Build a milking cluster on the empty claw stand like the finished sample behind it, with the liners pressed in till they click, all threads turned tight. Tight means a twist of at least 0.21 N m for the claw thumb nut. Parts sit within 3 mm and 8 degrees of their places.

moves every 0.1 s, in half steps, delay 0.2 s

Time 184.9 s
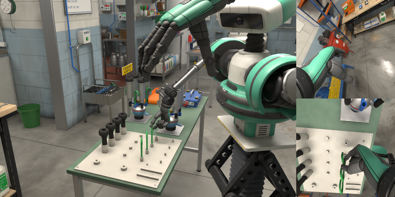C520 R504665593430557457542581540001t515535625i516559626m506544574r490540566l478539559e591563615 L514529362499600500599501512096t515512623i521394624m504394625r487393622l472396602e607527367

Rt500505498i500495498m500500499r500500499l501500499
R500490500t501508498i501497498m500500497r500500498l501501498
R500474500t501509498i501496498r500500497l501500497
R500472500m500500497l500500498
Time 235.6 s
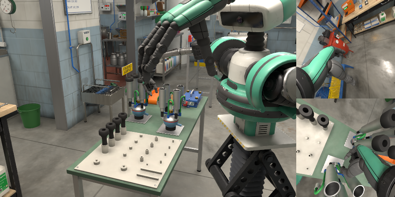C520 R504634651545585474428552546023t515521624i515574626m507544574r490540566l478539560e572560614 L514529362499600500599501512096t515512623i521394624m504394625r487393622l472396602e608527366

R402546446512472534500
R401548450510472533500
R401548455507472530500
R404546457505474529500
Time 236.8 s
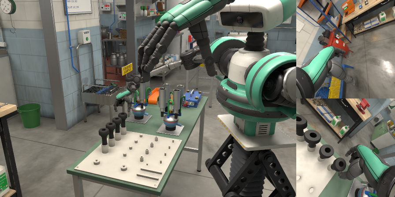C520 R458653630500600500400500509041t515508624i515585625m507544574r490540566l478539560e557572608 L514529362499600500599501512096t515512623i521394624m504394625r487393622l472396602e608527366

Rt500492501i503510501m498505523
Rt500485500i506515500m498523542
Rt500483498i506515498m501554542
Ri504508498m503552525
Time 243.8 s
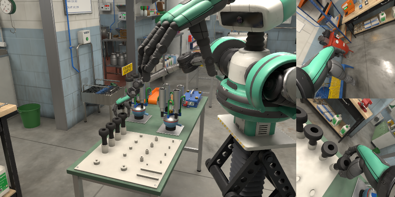C520 R458662629500600500400500510048t515514624i524577626m506578625r490540566l479539559e553576605 L514529362499600500599501512096t515512623i521394624m504394625r487393622l472396602e608527366

R500472500t506553476i497471491m499470489r500500497
R500444500r500500497l500500498
R500416500r500500497l500500498
R500396500
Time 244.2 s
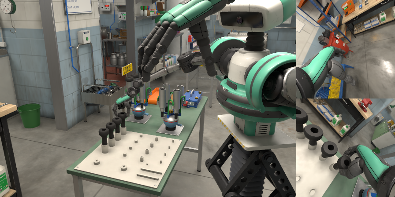C520 R458660629500600500400500509045t515517624i525576625m506578625r490540562l479540556e554575606 L514529362499600500599501512096t515512623i521394624m504394625r487393622l472396602e608527366

R505382503t506553475m501471489r500501497l500501498
R516378508
R542388520
R569402530r499501499l500501498
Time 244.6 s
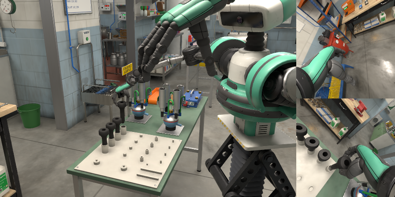C520 R458640630500600500400500510045t515517624i524576625m505578625r490540559l479540553e561566610 L514529362499600500599501512096t515512623i521394624m504394625r487393622l472396602e608527366

R585412538
R590418541
R594422542r500502499
R596426543e582472498
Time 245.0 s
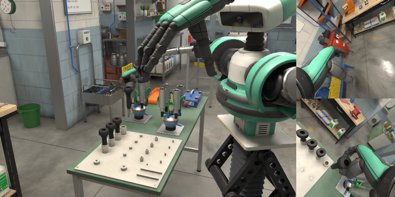C520 R471618635500600501400500510045t515517624i525576625m507578625r490541557l478542551e575557614 L514529362499600500599501512096t515512623i521394624m504394625r487393622l472396602e608527366

R596426543
R596428543
R599430545
R601434546
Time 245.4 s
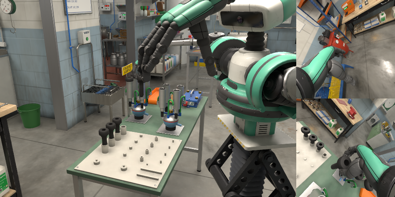C520 R490603644500600501400500510045t515517624i525576625m507578625r490543556l478542551e593550614 L514529362499600500599501512096t515512623i521394624m504394625r487393622l472396602e608527366

R604446546499498497500
R603460547
R592482545
R573500538
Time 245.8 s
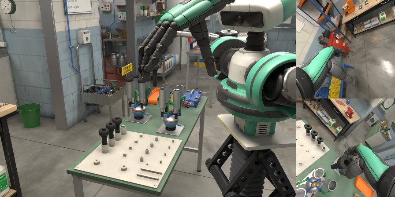C520 R512589654500600501400500509045t515517624i525576625m507578625r490543556l478542551e607547611 L514529362499600500599501512096t515512623i521394624m504394625r487393622l472396602e608527366

R541506522
R515504507
hold
R498498499
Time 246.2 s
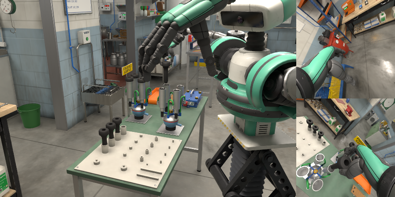C520 R527588661501600501400501509045t515517624i525576625m507578625r490543556l478542551e614548608 L514529362499600500599501512096t515512623i521394624m504394625r487393622l472396602e608527366

hold
hold
R503506499502500501500
R506514499503500502500
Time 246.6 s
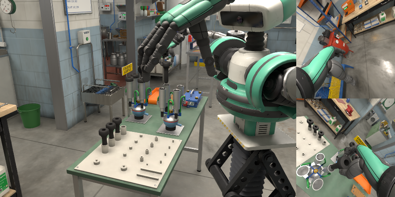C520 R527588661501600501400501509045t515517624i525576625m507578625r490543556l478542551e614548608 L514529362499600500599501512096t515512623i521394624m504394625r487393622l472396602e608527366

R506522499503500502500
R501530498
R501544498
R500556500
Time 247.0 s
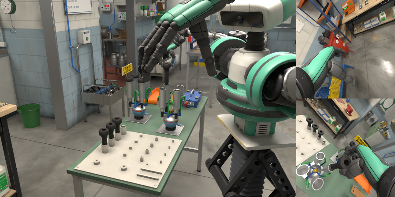C520 R528591661500600502400500509045t515517624i525576625m507578625r490543556l478542551e616549608 L514529362499600500599501512096t515512623i521394624m504394625r487393622l472396602e608527366

R502564501
R500564500
R501562498
R501558498
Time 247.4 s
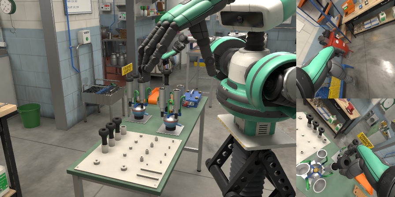C520 R528602661500600502400500509045t515517624i525576625m507578625r490543556l478542551e617551608 L514529362499600500599501512096t515512623i521394624m504394625r487393622l472396602e608527366

R500548500
R500538500
R500530500
R501526498
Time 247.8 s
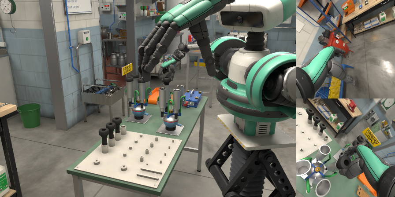C520 R528614661500600502400500509045t515517624i525576625m507578625r490543556l478542551e616554608 L514529362499600500599501512096t515512623i521394624m504394625r487393622l472396602e608527366

R500520500t507553475
R501518498
R502524501
R502528501
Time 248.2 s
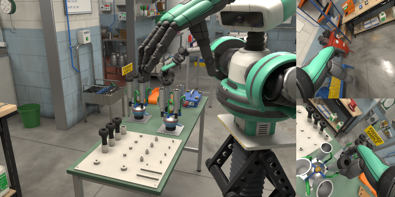C520 R528619661499600503400499509045t515517624i525576625m507578625r490543556l478542551e616556609 L514529362499600500599501512096t515512623i521394624m504394625r487393622l472396602e608527366

R502530504
R502532504
hold
R502530504
